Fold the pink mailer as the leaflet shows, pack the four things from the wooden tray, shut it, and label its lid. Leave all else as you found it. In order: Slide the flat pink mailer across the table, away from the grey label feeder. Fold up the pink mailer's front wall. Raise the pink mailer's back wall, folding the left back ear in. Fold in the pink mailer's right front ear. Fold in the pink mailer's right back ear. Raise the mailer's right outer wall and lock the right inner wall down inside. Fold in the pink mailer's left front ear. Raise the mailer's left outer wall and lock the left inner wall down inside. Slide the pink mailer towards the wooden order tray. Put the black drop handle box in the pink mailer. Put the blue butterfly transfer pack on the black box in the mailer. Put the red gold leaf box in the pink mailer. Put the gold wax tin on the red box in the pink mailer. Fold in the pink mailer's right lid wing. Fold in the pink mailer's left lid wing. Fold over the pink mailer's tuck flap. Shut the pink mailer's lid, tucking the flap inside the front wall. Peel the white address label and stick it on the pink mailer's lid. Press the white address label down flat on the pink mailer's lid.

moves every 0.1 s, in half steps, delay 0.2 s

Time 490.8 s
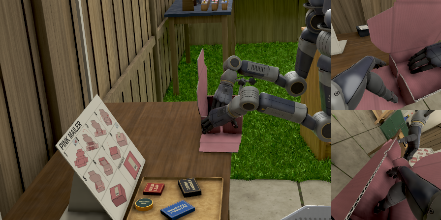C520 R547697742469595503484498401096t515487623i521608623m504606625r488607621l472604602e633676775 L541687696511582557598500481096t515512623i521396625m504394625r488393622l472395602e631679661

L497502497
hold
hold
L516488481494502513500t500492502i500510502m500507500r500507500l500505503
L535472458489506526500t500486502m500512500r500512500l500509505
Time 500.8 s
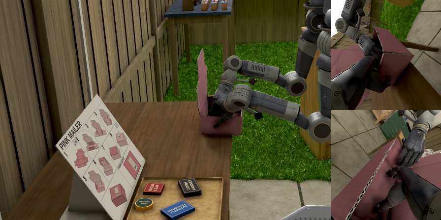C520 R547697742469595503485498401096t515487623i521607623m504607625r487607622l472604602e632676775 L539690707443580519477507403016t515464622i520432625m504434624r488435622l473433609e626678660

hold
Lt506475489i500518494m501508497
hold
Lt506473488i500519494
Rt509518504
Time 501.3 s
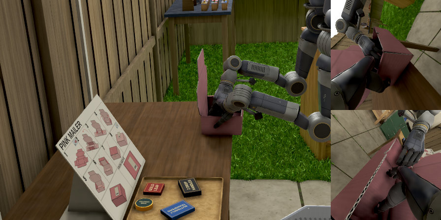C520 R547697742469595503485498401096t515487623i521607623m504607625r487607622l472604602e632676775 L539690707443580520476507403015t515464622i521432625m505435624r488435622l473433609e626678660

Rt509517504 Lt506472486i499520493m500509496
Ri503484504
Rt509516504 L494514502499500498500t506471486i499521493
Rt509515504 L495512504
L495510504
Rt509515504 L494500502
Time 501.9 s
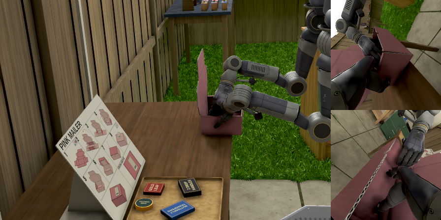C520 R547697742469595503485498401096t515487623i521606623m504607625r487607622l472604602e632676775 L539690707443580520476507403015t515463622i520432625m504435624r488435622l473433609e626678660

Ri503485504 L494492502
L495492504t506471486i500521492m500511496r500503500l500503500
Lt505471486i500519493m500510496
Lm500508497r500504500l500504500
Lt503472486
